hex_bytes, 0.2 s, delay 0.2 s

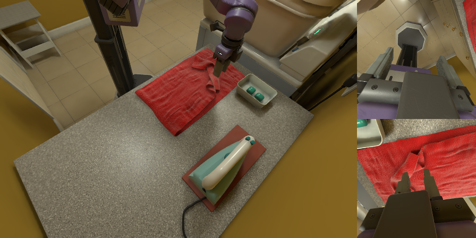R 188 466 486, -1 100 0, -71 0 -70, 31. L 53 277 960, 0 100 0, -5 0 -100, 94. Camera 586, 5 87 49, 100 -5 0

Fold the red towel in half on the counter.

8207FD80C800800800AB2800800800800800800000
